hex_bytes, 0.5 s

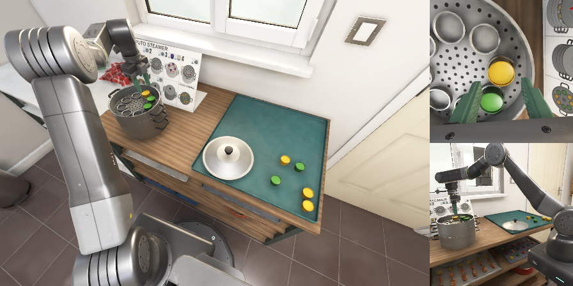R -331 474 676, 0 100 -1, 45 1 89, 49. Base. Camera 1446, 0 81 59, 100 0 0

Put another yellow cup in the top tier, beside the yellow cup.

3658255CF7FF7FE831826800800800
